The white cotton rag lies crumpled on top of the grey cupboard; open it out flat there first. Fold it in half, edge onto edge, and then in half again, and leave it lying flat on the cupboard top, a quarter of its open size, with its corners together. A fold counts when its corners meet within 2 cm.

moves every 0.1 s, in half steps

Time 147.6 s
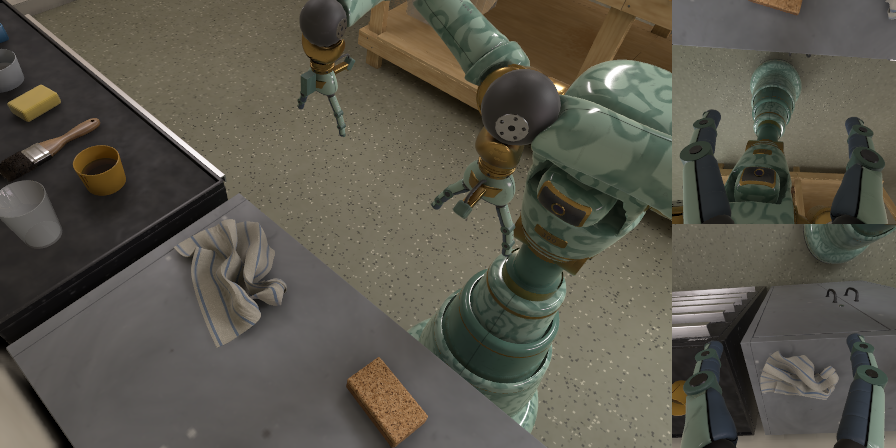C551 R499634415500600500572500431083t500451596i500549597e538594465 L544611340500600500428500569083t500550596i500451597e602581318

R504498501 L504498501
R503504500e492518500 L503504500e493516496
R503518500e485550502 L503520500e487542488
R503536500e483572504 L501538499e483564483
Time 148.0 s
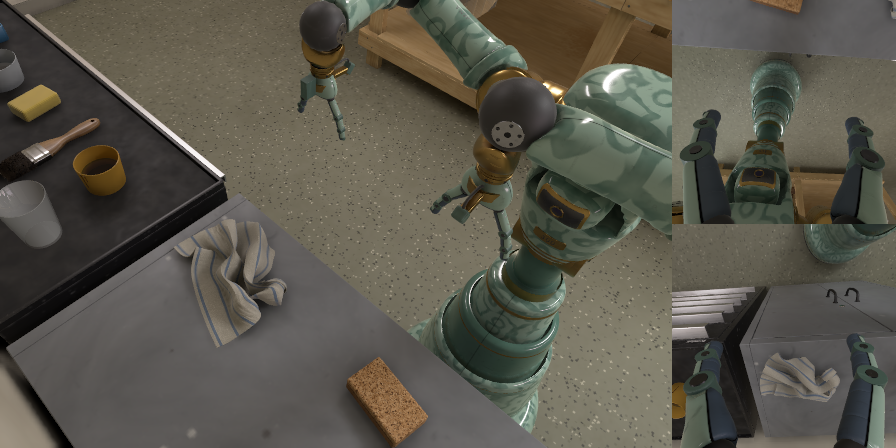C551 R499637415500600500572500431083t500450596i500549597e537599465 L544615340500600500428500569083t500550596i500451597e601585317

R503546500e487572502 L503548500e483572483
R503550500e490566499 L506550500e485572484
R504546501e493560499 L506546500e485570487
R504534501e493554499 L504534501e484562494
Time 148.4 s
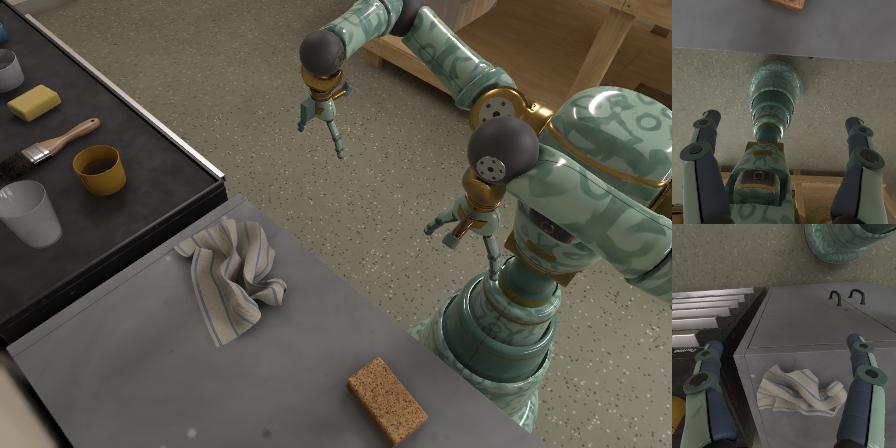C551 R499648415500600500572500431083t500450596i500549597e535613466 L544625340500600500428500569083t500550596i500451597e598600313

R506518503e494544497 L504518501e486546498
L504502501e490524502
hold
hold
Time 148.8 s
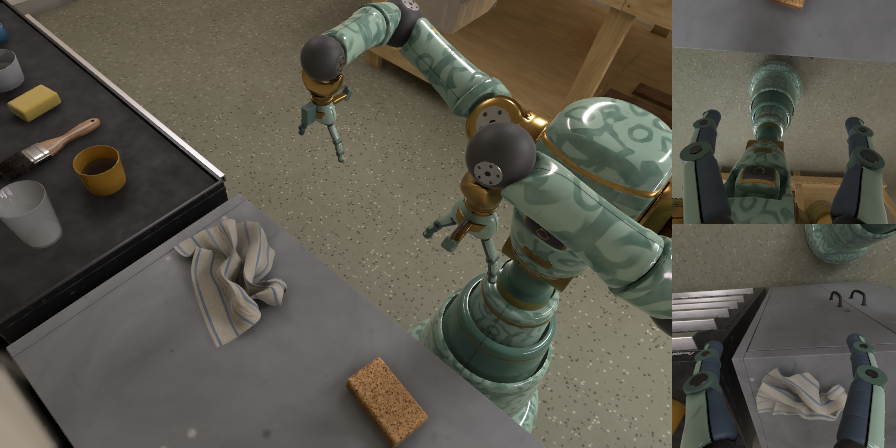C551 R499649415500600500572500431083t500450596i500549597e535618466 L544626340500600500428500569083t500550596i500451597e597606313

hold
R501500499500502500500t500501500i500499500 L503502500t500499500i500501500
R494498486498510496500t500509500i500488500e482502487 L499506499499504504500t500490500i500512500
R484496475498522493500t500512500e470502473 L493510496498510509500t500488500e503498497
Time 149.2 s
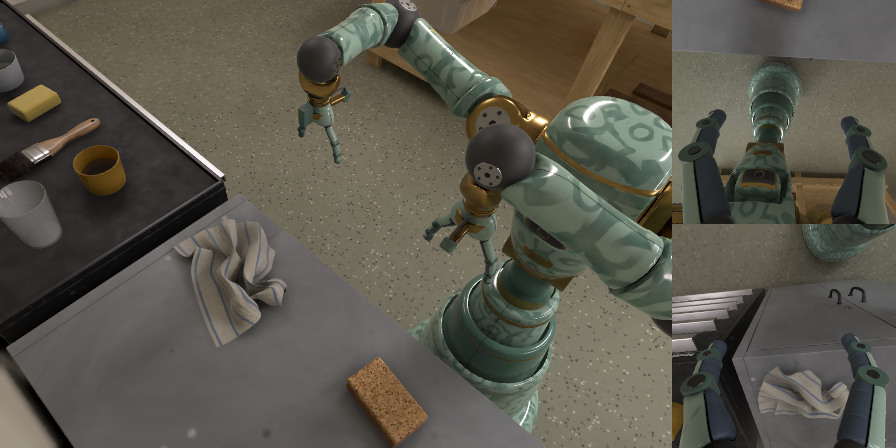C551 R498649413502600499569498427075t500456597i500542598e534618465 L543627340498600500429499571075t500544597i500458597e597606313

R477496463495532490500t500511499i500490499e461506465 L487516494496514513500t500489500i500511500e505496497
R472496456494538486500t500508499i500490499e465490458 L486520495495516514500t500492500i500510500e504502496
R469496454494542486500t500506500i500496500 L484520494495516514500t500494500i500504500
R461494441493552483500t500505500i500495500 L478524491494522519500t500495500i500504500
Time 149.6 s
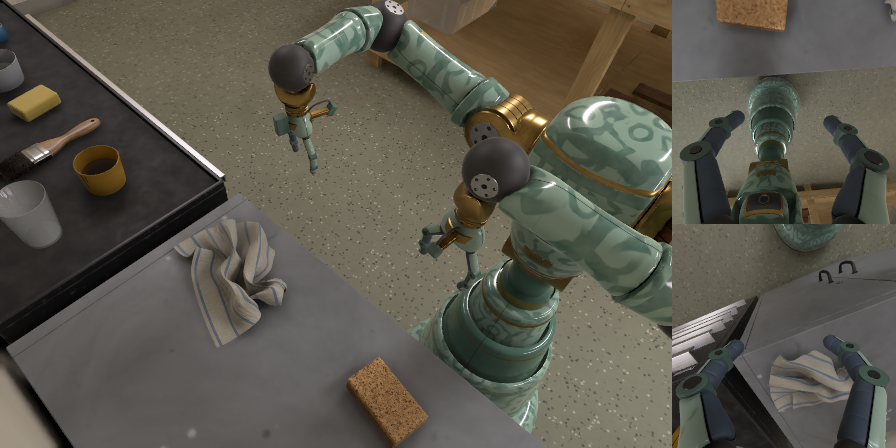C551 R492648405510599494548490413055t500466596i500533597e527615457 L540631339490599497437495577056t500534597i500467597e598606312

R449494425490566478500t500499501i500492500 L472532489491528525500t500499500i500502500
R441498413487572475500t500494500i500499500 L468538488489530530500t500495500i500518497
R441500410486574477500t500501500i500499500 L467540489486530533500t500499500i500502500
R441502410486572480500t500505500i500501500 L467540489482530538500t500496499i500506499e506542476
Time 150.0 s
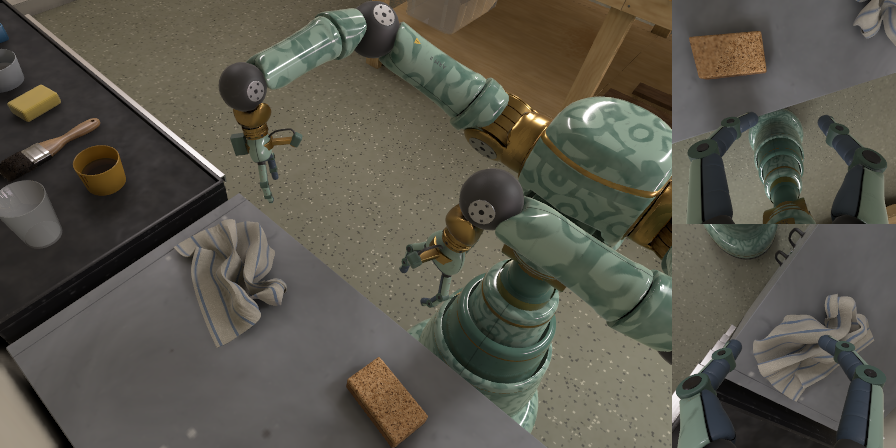C551 R478647385520595475490477403052t500466597i500529597e520606437 L531640336465593493459491591043t500530597i500476597e599612308

R441506410486572482500t500514499i500482497e465520407 L467540489477530544500t500500499i500494501
R441508413485570484500t500500499i500501500e464540414 L468538488477528547500
R443508417486566485500t500499500i500504500e471548415 L468538488478526545500t500501500i500495500
R457506434489554488500e480540426 L475530491482522535500
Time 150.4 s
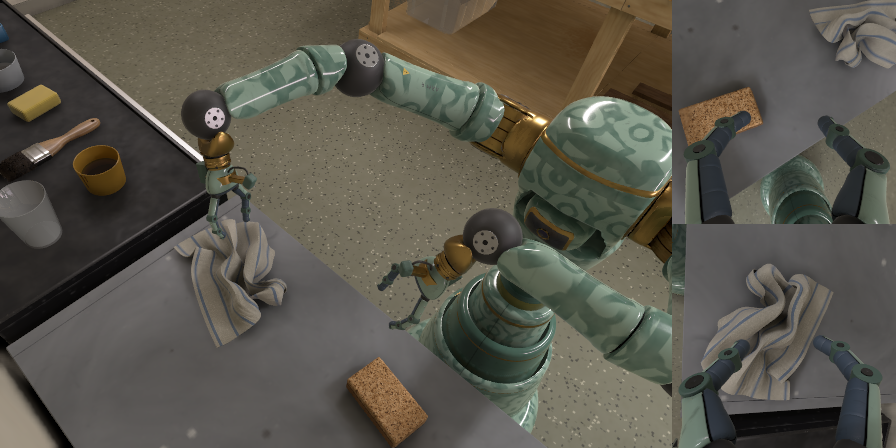C551 R465649366515589457443473423046t500470596i500527597e514612419 L523648333435576490481497598047t500529596i500471597e602620302

R473506455492538491500e488536447 L486520495487514523500
R489502477496520496500 L494510497492508515500
R498500493
hold
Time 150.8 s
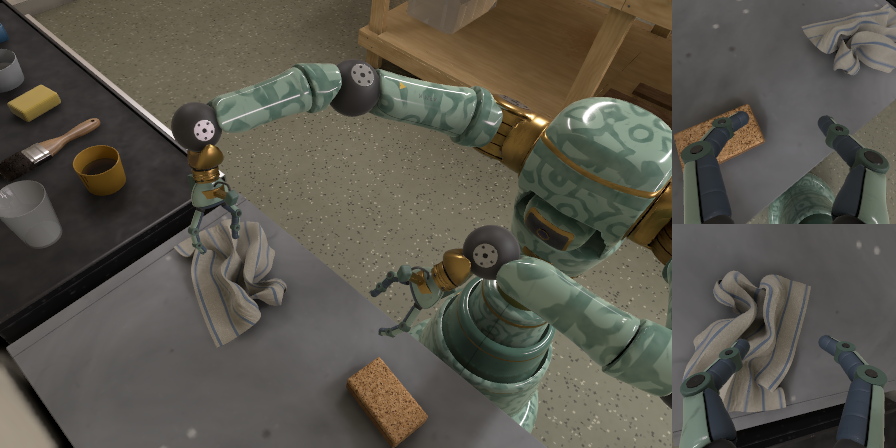C551 R462650361512588453432472432048t500470597i500529597e512616413 L521650333429569490486500599048t500529596i500470597e603624300

R506498503500500500500
L503498500
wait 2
R509496502 L504496501
L506496500
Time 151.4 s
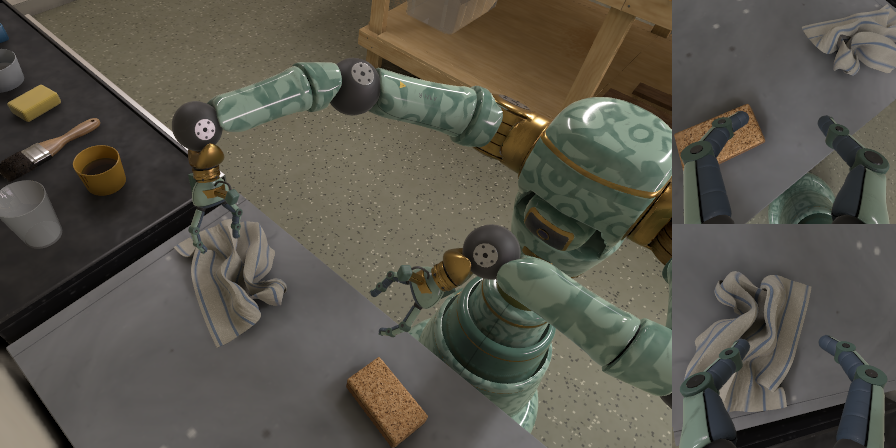C551 R462649361512588453432473432048t500470597i500529597e512616413 L521650333429569490486500599048t500529596i500470597e603624300

R509496502
hold
hold
R503504497500518497500
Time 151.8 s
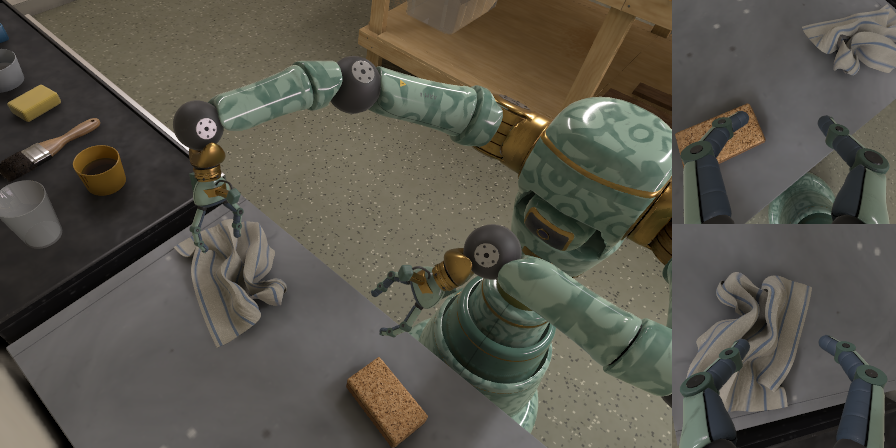C551 R462649361511588453431473433048t500470597i500529597e512616414 L521650332429569490486500599048t500529596i500470597e604624300

R500510492501538493500
R498518487502560489500
R498524482503580484500
R496526480503590481500
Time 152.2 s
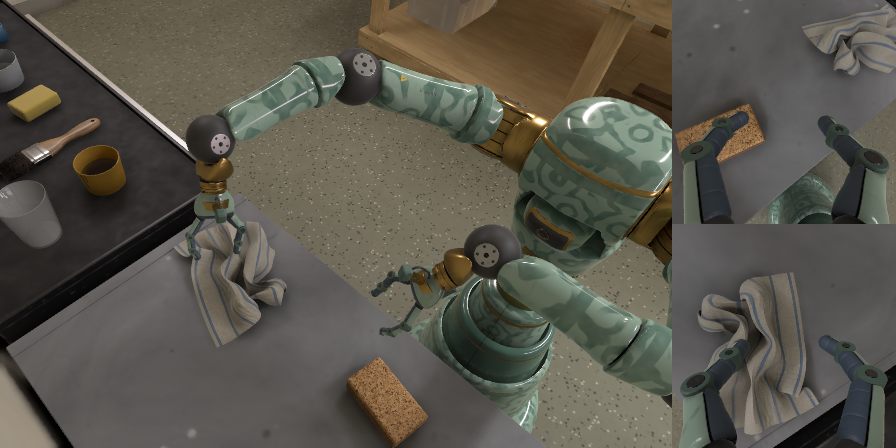C551 R460654358497588453405482473048t500470597i500529597e513614417 L521650332429569490486500599048t500529596i500470597e604624300

R495526479503590481500
R493526478503590481500e503496470
R494526476505592483500e501502463
R495530479505592483500e499508453
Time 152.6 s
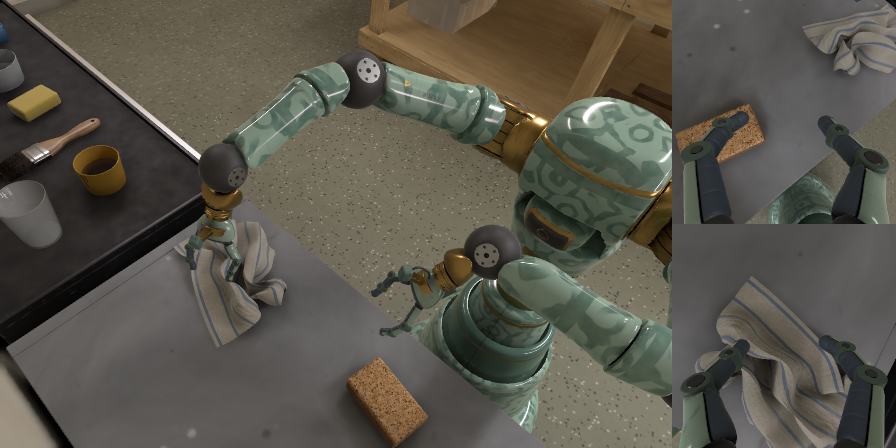C551 R458660353480591464407495537048t500470597i500529597e514612412 L521650332429569490486500599048t500529596i500470597e604624300

R495536482502590486500e501510450
R496552486500588492500e500516452
R498562490498582496500e500522455
R501560496499562499500e498526463
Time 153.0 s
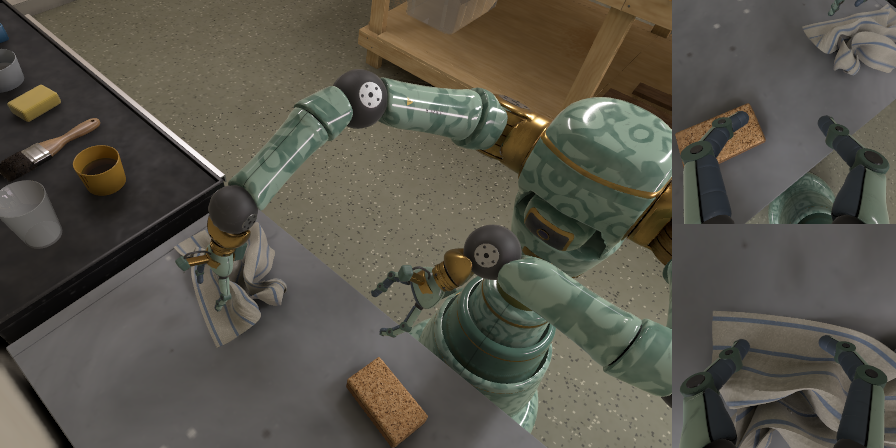C551 R456672351468593480445500583048t500470597i500529597e514614403 L521650332429569490486500599048t500529596i500470597e603624300

R503550497500538500500e497530473
R504534498500518500500
R504518501
R503506503500502500500
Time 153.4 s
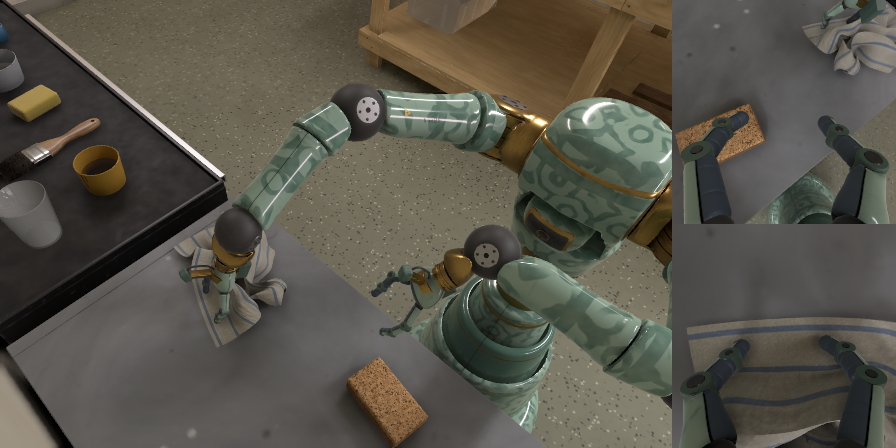C551 R456679350466593484455500590048t500470597i500529597e513618400 L521650332429569490486500599048t500529596i500470597e603624300

hold
R504498501
hold
hold
R504502501
R504506501
R504506501
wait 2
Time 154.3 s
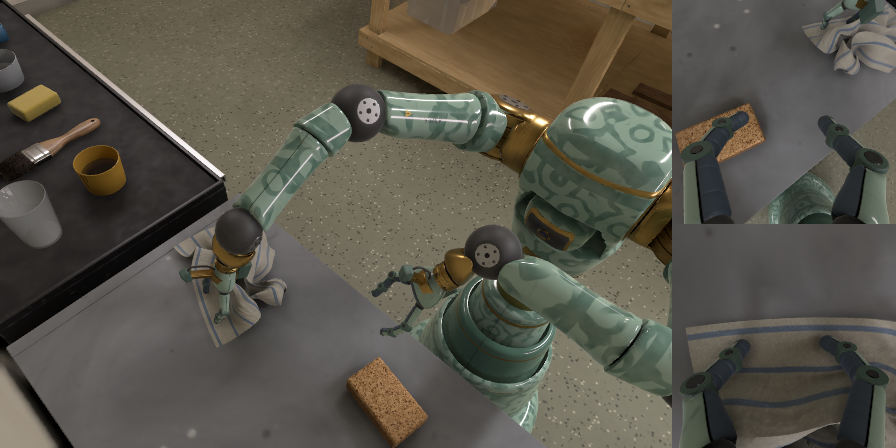C551 R456679350466593483456500590048t500470596i500530596e513619400 L521650332429569490486500599048t500529596i500470597e603624300

R510504498i500499501
R517504493
R529502486t500499500
R541502478500500500500e503494494
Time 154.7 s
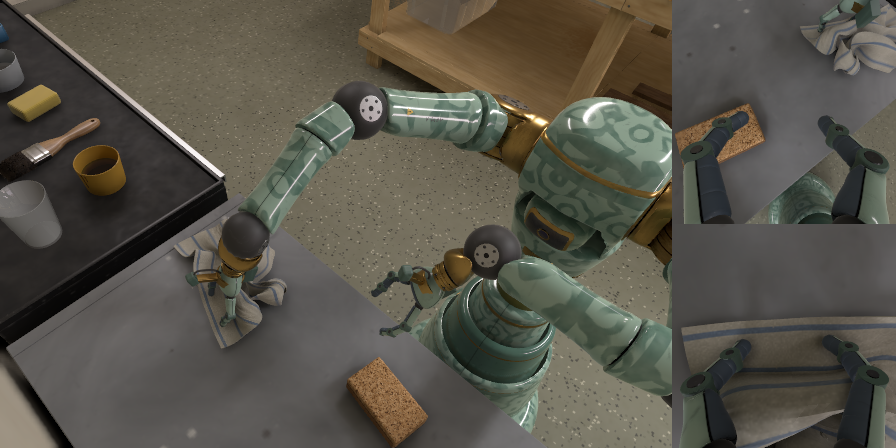C551 R460679348466593484456500590050t500471596i500532597e514617400 L521650332429569490486500599048t500529596i500470597e603624300

R549502472i500497501e501496496
R551502470i500496501e501500496
R552502469t500504500i500492500e503502494
R553502467t500510499i500483498e501506493
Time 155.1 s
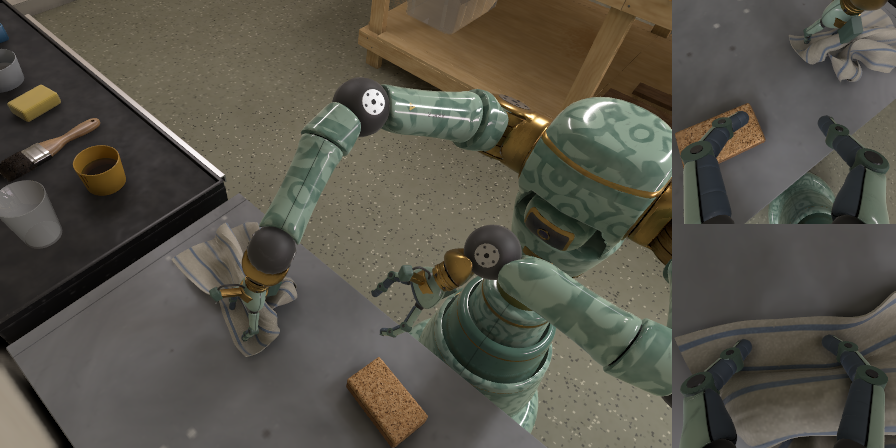C551 R469679342466592484456500590046t500473596i500530597e514615400 L521650332429569490486500599048t500529596i500470597e603624300

R555502469t500517497i500473494e500508492
R554502470t500514497i500478495e498512490 Lt500499500i500502500
R549494472t500509498i500488497e499510489 L501498501t500493500i500510499
R541482475t500504501i500497501e501506490 L500498497t500499500i500501500
